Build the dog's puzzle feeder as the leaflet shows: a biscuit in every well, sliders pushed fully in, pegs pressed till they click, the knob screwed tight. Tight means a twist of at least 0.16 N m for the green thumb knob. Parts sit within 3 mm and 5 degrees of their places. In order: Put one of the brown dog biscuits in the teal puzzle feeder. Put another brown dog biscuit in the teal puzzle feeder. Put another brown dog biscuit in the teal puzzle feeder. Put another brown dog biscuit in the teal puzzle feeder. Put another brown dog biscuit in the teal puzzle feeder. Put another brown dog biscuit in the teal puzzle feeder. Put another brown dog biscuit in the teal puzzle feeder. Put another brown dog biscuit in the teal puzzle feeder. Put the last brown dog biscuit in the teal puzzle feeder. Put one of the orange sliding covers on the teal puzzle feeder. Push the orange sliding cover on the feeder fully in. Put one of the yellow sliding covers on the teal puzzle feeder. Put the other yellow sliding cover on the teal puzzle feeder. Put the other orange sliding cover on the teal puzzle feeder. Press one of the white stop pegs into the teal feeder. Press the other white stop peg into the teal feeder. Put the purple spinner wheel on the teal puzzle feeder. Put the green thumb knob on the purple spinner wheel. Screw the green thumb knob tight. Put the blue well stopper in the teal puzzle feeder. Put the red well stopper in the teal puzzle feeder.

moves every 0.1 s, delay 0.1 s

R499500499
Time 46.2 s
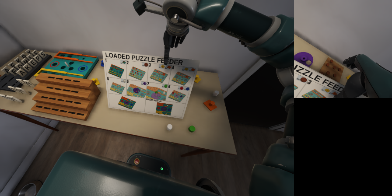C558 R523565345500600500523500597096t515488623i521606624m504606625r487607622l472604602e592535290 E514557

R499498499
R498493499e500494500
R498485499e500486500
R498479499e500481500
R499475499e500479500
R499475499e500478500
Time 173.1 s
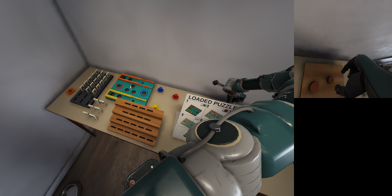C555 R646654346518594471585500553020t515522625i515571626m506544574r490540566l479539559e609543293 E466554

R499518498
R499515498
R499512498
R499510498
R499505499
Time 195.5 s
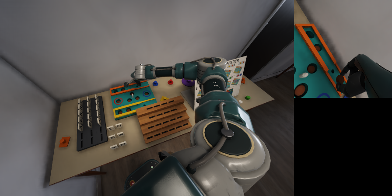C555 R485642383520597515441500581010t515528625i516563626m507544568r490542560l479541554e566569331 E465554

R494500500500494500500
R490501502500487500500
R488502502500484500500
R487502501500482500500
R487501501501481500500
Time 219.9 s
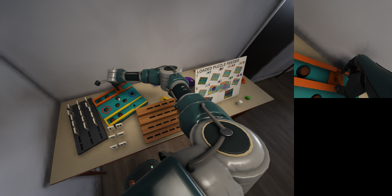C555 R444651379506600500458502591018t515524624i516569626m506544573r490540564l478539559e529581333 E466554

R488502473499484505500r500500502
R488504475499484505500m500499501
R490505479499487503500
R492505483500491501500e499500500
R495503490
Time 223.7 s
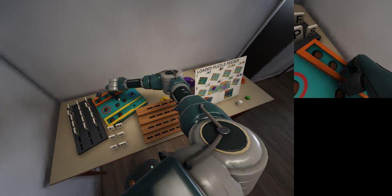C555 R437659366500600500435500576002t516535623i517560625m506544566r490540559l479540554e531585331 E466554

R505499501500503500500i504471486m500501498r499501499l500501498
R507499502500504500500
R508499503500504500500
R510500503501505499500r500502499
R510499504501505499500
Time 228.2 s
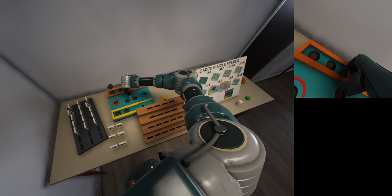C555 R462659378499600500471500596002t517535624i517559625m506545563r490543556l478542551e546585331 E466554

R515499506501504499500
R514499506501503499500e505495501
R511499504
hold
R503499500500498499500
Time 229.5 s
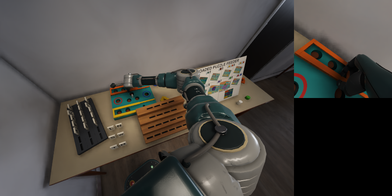C555 R465659380500600500471500596002t517535624i517560625m506545563r490543556l478542551e548583331 E466554

R501499499t500499500i500501500
Rt500498500i500501499
Rt500498500i500502500
Rt499491500i499509500m500499504r500498504l500499503
Rt499491500i499509500m500498507r500499503
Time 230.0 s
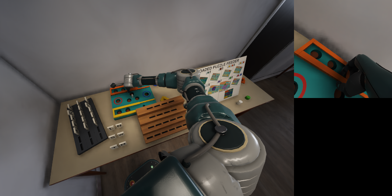C555 R465659380500600500471500596008t517531624i517563626m506545563r490543556l478542551e548583331 E466554

Rt499493500m500499508r500498507l501498506
Ri499502500m500500506r500499504l501499503
Rm500501504r500500504l500500502
Rm500500502r500500502l500500502
R500496499m500500502r500500502
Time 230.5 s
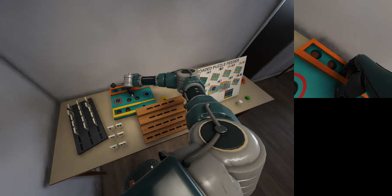C555 R465659380500600500471500596020t515523624i515572626m506543573r490541563l478540556e548583331 E466554

R500491499501499500500r500500502
R500489502r500500502l500500502
R500491508r500499501
R501494513r500499501
R502497515500499500500
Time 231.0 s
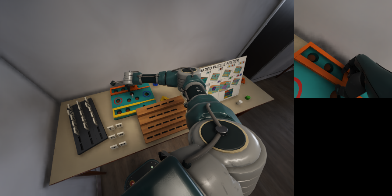C555 R465655383500600500470500595020t515523624i515571626m506543574r490541566l478539559e548582332 E465554

R505498514l501500500
R509499509500500500500
R513500505
R515501504
R514500503
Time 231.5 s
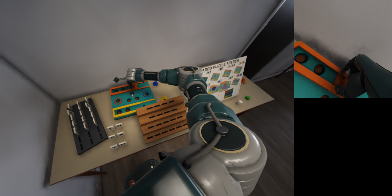C555 R470655389500600500470500595020t515523624i515571626m506543574r490540566l479539559e550581332 E466554

R512500502
R508500501
hold
R501499499
hold
hold
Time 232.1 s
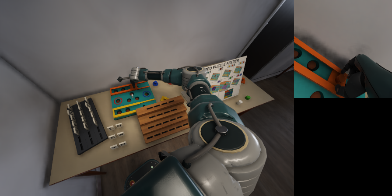C555 R474655391500600500470500595020t515523624i515571626m506543574r490540566l479539559e553580331 E465554

R500500499
R501501499t500502501i500496500
Rt500504501i500494500
Ri500494500
Rt499506500i500494500
Rt499506500i500494500
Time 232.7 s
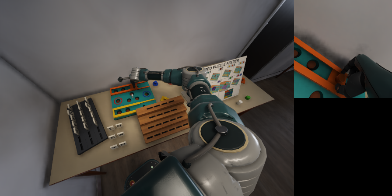C555 R475656391500600500470500595015t516525625i515567626m506543574r490540566l479539559e553580331 E466554

Rt500506500i501493500
Rt500502499i500497499
Rt501506498i501494498m500500499r500500499
Rt501510497i501490497m500500497r500500497l500500498
Rt501513496i502488496
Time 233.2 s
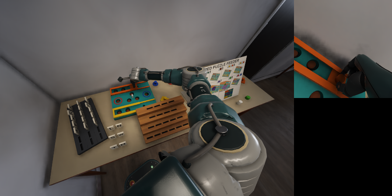C555 R475656391500600500470500595008t515529625i515562626m506543574r490540566l479539559e553580331 E466554

Rm500500497r500500497l501500497
Ri502488496m500500497r500500497
Rm500500497r500500497l501500498
Rm500500497r500500497l500500498
hold
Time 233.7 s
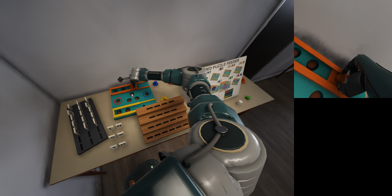C555 R475656391500600500470500595006t515531624i516561625m507544569r490540561l479540555e553580331 E466554

R499499498m500500497r500501497l500500498
R494499496
R487499493500501500500m500500497r500501498l500501498
R478499491e483501503
R471499489m500501498r499501498
R468499488t501511497l500501499
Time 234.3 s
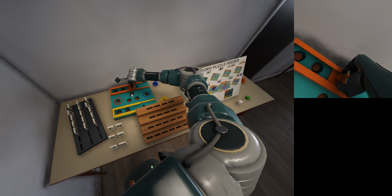C555 R469656389500600500471500596006t515531624i515561625m507544564r490541558l479540552e549581331 E465554

R467499487
R466499487m500501499r500502499l500501499
R465499487
R466499487
R468499488e470500499
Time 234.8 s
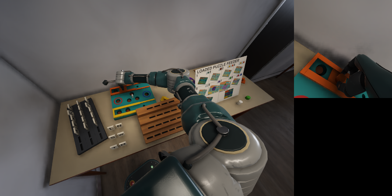C555 R452656383500600500471500596007t515531624i515561625m507545563r490543556l478542551e535584332 E465554

R474499490e474499499
R481499492
R491500494
R497499496
hold
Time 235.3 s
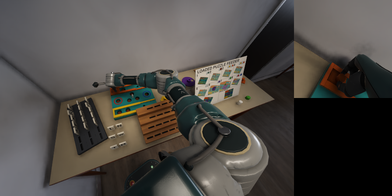C555 R440656379500600501471499596007t515532624i515562626m507545563r490543556l478542551e525585331 E466554

hold
R498499497
R497499497t501508498i501490497
R497499497t500503499i500497499
Rt500499500i500501500
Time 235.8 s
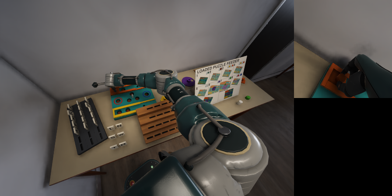C555 R439656379500600501471499596007t515532624i515562626m507545563r490543556l478542551e524585331 E466554

Rt500499500i500501500
Rt501498500i500501500
Rt501497500i500501500
Rt500494500i500506499m500500502r500499501l500499501
Rt500495500m500501504r500499502l500500503
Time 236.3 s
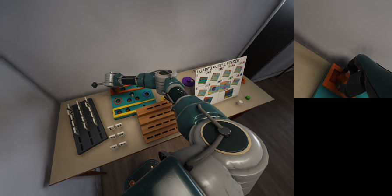C555 R439656379500600500470500596011t515529624i515565626m507545563r490543556l478542551e524585331 E466554

Ri500504500m500499505r500498506l501498505
Rm499500506r500499504l500499503
R500499499t500496500i500503500m499499505r500499506l501498505
R500493499t500491500i500508500r500499505
R500486499t500497500i500502500m500500502
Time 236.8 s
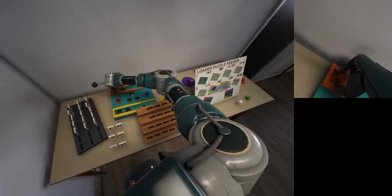C555 R439656379500600500470500596019t515524624i515571626m506545569r490541561l478540555e524585331 E466554

R502479497t501494500i500505500m500500502r500500502l500500502
R506475495500499500500t501491500i500508500l500500501
R510470491499495500500t500485500i500514500
R515468488499490499500t500483500i500517500m500499502
R517468487500488499500t500482500i500515500
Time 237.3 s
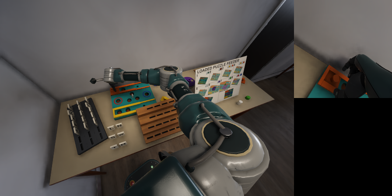C555 R442645377500600500467500595039t515510624i515584626m506545573r490540566l478539560e530580333 E466554

R515470487500489500500t500485499i500514499e528482505
R511477489499492500500
R507485492499495500500
R503493495
R501497498500499500500
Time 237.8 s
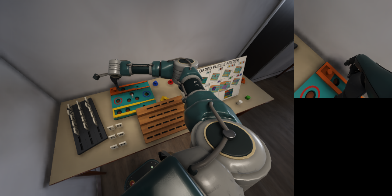C555 R448631372500600500452500588068t515490623i515603624m506544574r490540566l478539560e542573335 E465554

hold
R500500499
hold
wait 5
B502503507
B506511522
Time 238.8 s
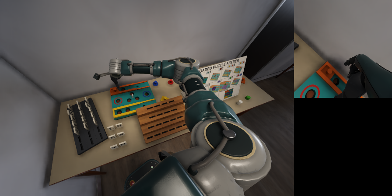C555 R449631372500600499451501587069t515490623i515604624m506544574r490540566l478539560e543573335 E466554

B511520540
B515527554
B518531563
B518533566
B517532563
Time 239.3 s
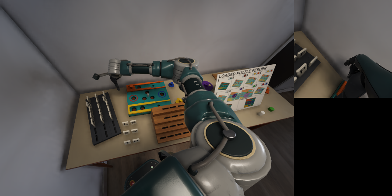C555 R448631371500600499451501587069t515490623i515604624m506544574r490540566l478539560e542573335 E465554

B514527555
B511520543
B507512526
B503505509
hold
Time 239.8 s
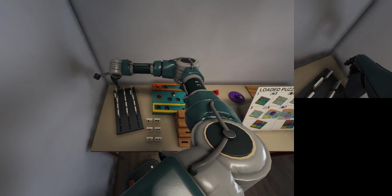C555 R450631372500600499451501587069t515490623i515604624m506544574r490540566l478539560e544573336 E466554

hold
hold
hold
hold
hold
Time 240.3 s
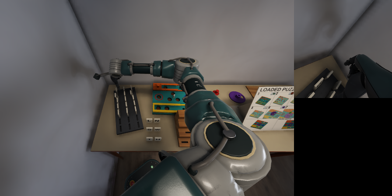C555 R449631372500600499451501587069t515490623i515604624m506544574r490540566l478539560e543573335 E465554

hold
hold
hold
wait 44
R499500499500499499500
R499500499500495496500
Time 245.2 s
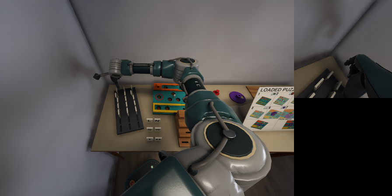C555 R449631372500600499451501587069t515490623i515604624m506544574r490540566l478539560e543573335 E466554

R498500499500490492500
R498500499500487490500
R498500499500486489500
R499500500501487490500
R498501499501487490500
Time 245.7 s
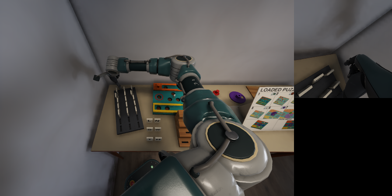C555 R449631372516599501435510576069t515490623i515604624m506544574r490540566l478539560e539571336 E466554

R498501499500487490500
R498500499500487490500
R499501499500487489500
R499501499501487489500
R498501499501487490500
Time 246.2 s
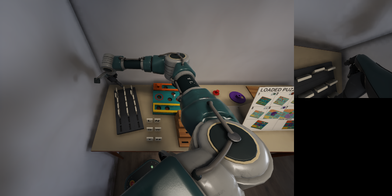C555 R449632373534594508422524558069t515490623i515604624m506544574r490540566l478539560e533568337 E466554

R499501499500487490500
R499501499500487490500
R499501499500488490500e485493500
R499501498501487490500
R498502498501487490500
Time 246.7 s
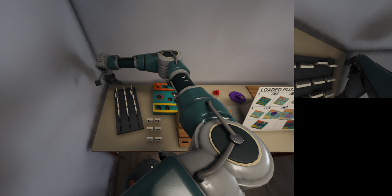C555 R449633374548586518416539538069t515490623i515604624m506544574r490540566l478539560e526566337 E465554

R496506499500488490500
R493510501500489491500
R492513501500489491500
R492514501501489491500
R493513501501489491500
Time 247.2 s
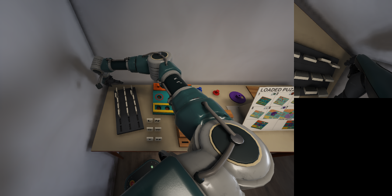C555 R446637375557576530418554519069t515490623i515604624m506544574r490540566l478539560e516566335 E466554

R493513500500489492500
R492513500500489492500
R493512501501489492500
R496507500501493495500
hold
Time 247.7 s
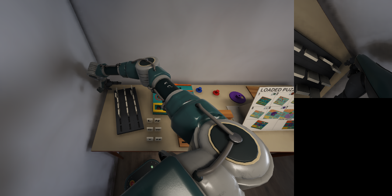C555 R443644377561567543425566504069t515490623i515604624m506544574r490540566l478539560e505570331 E465554

R500499498500500500500
hold
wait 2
R500499499
hold
hold
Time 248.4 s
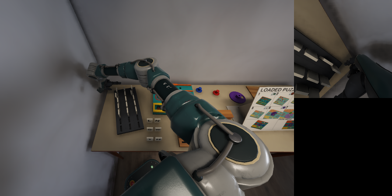C555 R443644377561567543425566503069t515490623i515604624m506544574r490540566l478539560e504570330 E466554

R500508498
R500518499
R500522499
R500520498
R501514498
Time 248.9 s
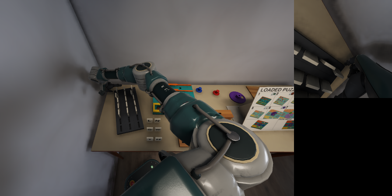C555 R442652377561567543425566503069t515490623i515604624m506544574r490540566l478539560e502574328 E466554

R501509499
R501506499
R501506498
hold
hold
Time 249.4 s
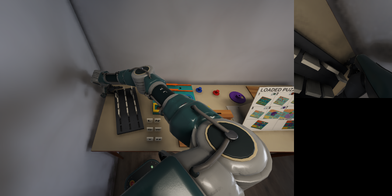C555 R443656377561567543425566503069t515490623i515604624m506544574r490540566l478539560e501577327 E466554

hold
hold
hold
R501499499
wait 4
R502499498
R504500498
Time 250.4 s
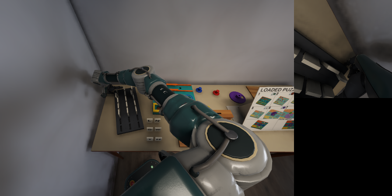C555 R443657377561567543425566503069t515490623i515604624m506544574r490540566l478539560e501577327 E466554

R505500499
R505499500
R506499501500500499500
R506499501
R507500502
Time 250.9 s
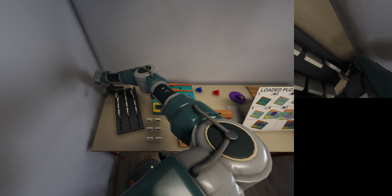C555 R445657377561567543425566503070t515490623i515606623m506544574r490540566l478539560e503577328 E466554

R508500502i500495502
R508500503i500493502
R509501504i500491503
R510501503i500490503
R509500502i500490503e502497501
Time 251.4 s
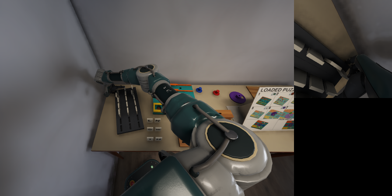C555 R447657379560567543425566502071t515490623i515609622m506544574r490540566l478539560e506577329 E466554

R509500502i501489504
R509500503i501488504
R509500502i501487504
R509500502i502487504
R508500502i502488503
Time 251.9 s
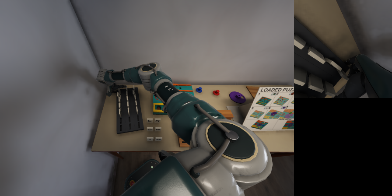C555 R450657380560567543425566503070t515490623i514606623m506544574r490540566l478539560e508576330 E466554

R508499501i502488503
R508499501
R507499501
R506499500
hold
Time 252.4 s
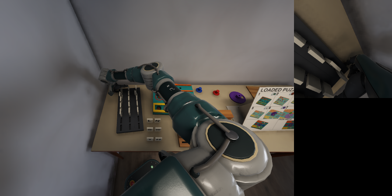C555 R453657381561567543425566503068t515490623i516603624m506544574r490540566l478539560e510576331 E466554

Ri501490502
Ri501489502
Ri501489502
Ri500489502
hold
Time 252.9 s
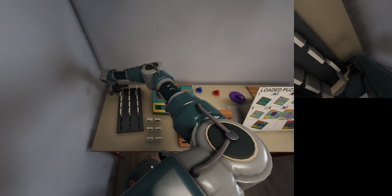C555 R454657381561567543425566503067t515490623i516599625m506544574r490540566l478539560e511576331 E466554

Ri500490502
hold
hold
hold
hold
Ri501492502
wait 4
R505499501
R508499502
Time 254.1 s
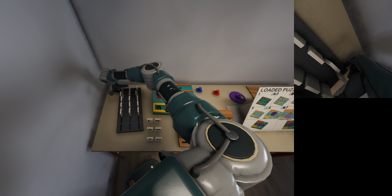C555 R454657381561567543425566503066t515490623i515598626m506544574r490540566l478539560e511576331 E465554

R510499502
R510499502
R510500502
R510500502
R510499502
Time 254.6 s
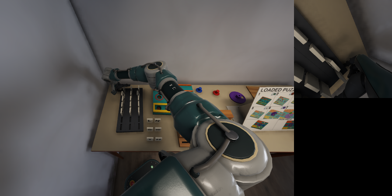C555 R457657382561567543425566503066t515490623i516598626m506544574r490540566l478539560e514575332 E466554

R510499502
R507499501
hold
R498498499
R494494499i500492501
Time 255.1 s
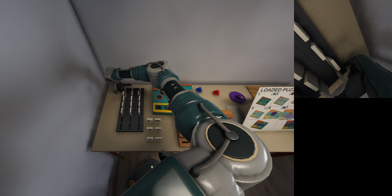C555 R459657383561567543425566503066t515490623i516598626m506544574r490540566l478539560e516575333 E465554

R494483499
R496474498i500497500
R498472498i500510498
R500475498i499513498e504487504
R501476499i499511498e504485504
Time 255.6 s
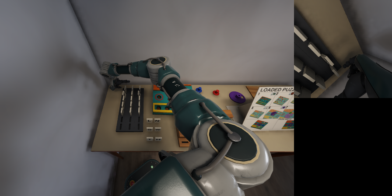C555 R457648384561566543426567503063t515490623i516593627m506544574r490540566l478539560e516571334 E466554

R502478499
R501486498
hold
R500499499
hold
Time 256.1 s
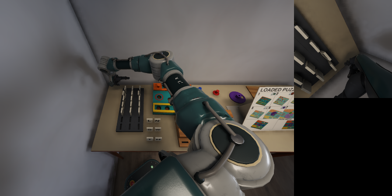C555 R458639384561566543426567503069t515490623i515604624m506544574r490540566l478539560e518566336 E465554

hold
hold
R506487495499502504500t500510501i500495501
R511475492498504508500t500516501i500489501
R514469492497505509500t500515501i500487501
R514470491496505509500t500512500i500489500
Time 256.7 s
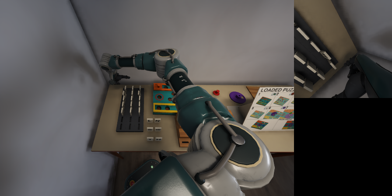C555 R460634382558570540422562504057t515499624i515597626m506544574r490540566l478539560e525564337 E466554

R512470492496505509500t500513500i500489500
R512471492496505509500t500513500i500490500
R511471493496506510500t500511500i500489500
R511471493495507512500t500507500i500489500e527490499
R510472494495507513500t500502499i500496499m500500499
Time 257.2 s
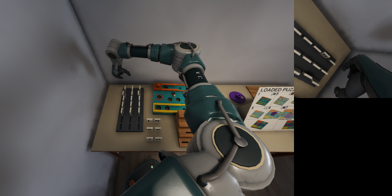C555 R466619378548582530413548508028t515518625i515579626m506544574r490540566l478539560e541558338 E466554

R510472494495507513500t500498500i500498500m501500500
R510473494494507513500t500498500i500498500m501500500
R510473494494507513500t500503500i500493500m500500499l500500499
R510473494495507513500t500502500i500498500m499500500l501500500
R510473494495508513500t500503500i500497500
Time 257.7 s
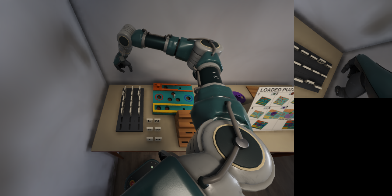C555 R471605375529594516405527516023t515520624i515572626m507543574r490540566l478539559e556555336 E466554

R510473494495508513500t500501500i500501500m500500501
R510473494495507513500
R510473494494507513500
R509475494495506512500
R506484495497504507500
